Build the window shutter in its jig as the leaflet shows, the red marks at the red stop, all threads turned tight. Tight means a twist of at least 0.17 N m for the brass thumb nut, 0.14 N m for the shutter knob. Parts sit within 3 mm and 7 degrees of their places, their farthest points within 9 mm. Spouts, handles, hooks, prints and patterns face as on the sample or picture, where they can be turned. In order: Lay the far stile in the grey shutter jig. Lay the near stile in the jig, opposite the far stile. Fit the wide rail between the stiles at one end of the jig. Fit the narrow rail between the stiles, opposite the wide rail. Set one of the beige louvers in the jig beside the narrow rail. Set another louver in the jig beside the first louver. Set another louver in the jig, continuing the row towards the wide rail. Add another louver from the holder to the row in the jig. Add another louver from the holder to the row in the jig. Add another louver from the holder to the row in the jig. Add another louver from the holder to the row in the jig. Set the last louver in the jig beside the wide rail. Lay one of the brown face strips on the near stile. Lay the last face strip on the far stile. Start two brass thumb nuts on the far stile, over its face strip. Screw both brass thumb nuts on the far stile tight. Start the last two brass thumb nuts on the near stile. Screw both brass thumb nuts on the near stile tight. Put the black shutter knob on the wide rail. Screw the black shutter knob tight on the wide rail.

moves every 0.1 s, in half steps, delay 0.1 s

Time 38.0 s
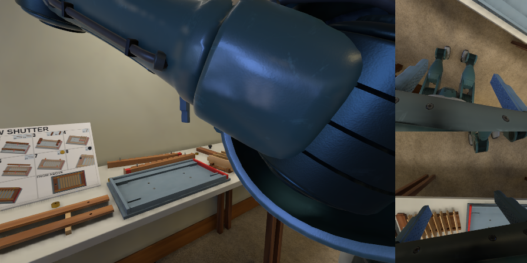C511 R575518419500600500436500423110e649472415 L504519373500600499565500576110e462470311

hold
B502499498
B508495492
B516489484
B524483476
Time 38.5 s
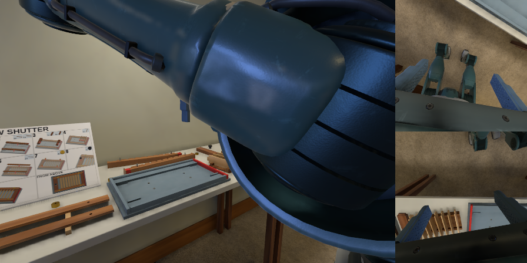C511 R575518421500600500435500424110e649472416 L504518376500600500566500575110e461470313

B531477469
B537473462
B542469457
B547465452
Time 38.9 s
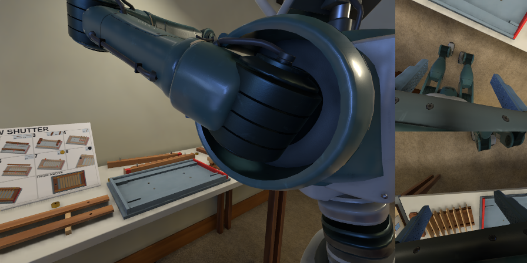C511 R582518436500600500428500431110e654472424 L507518399500600500573500568110e458470337

B550463449
B552461446
B553460445
B553460445
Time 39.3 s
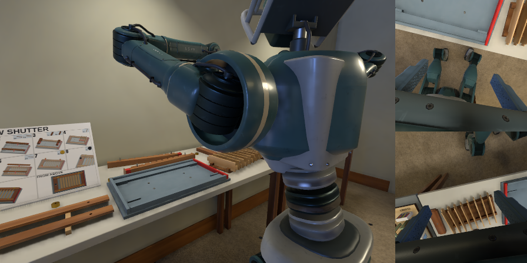C511 R597518463500600500417500444110e667472438 L516519439500600499584500555110e458470391

B552460445
B550463448
B546466452
B542469457
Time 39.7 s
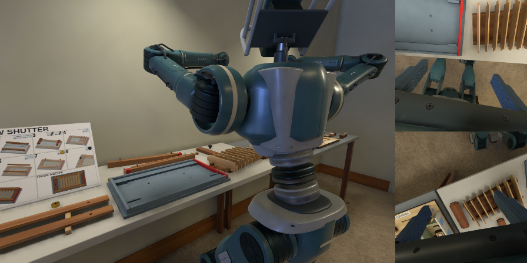C511 R614519483500600500409500458110e680472448 L531519472500600499591501541110e466470434

B537473462
B530478469
B523483476
B516489484
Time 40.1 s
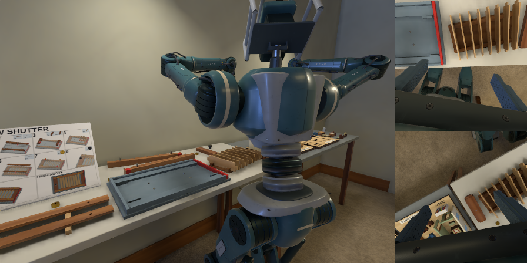C511 R627519495500600500406500467110e689472453 L543519492500600499595501532110e475470460

B508495492
hold
hold
hold
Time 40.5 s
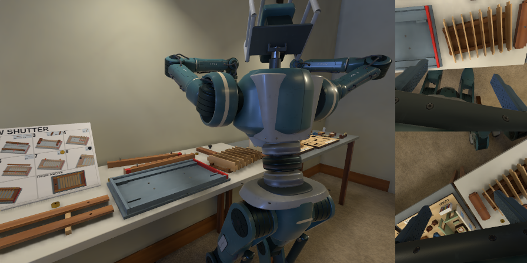C511 R628518496500600500405500468110e690472454 L544519494500600499595500531110e476470464

hold
hold
hold
R502502501500502500500
R505504503501506502500
